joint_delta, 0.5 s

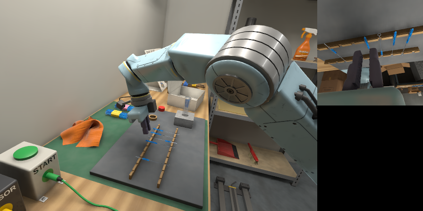R joints -10 49 -50 76 -4 102 109, 587 -156 72, -28 1 -96, 1 -100 -1, 14. Torso joints 373. Base. Camera 451 318 364, 20 -90 -39, -96 -25 10

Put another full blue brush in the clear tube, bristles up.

R504525505477474534502500 B500500500
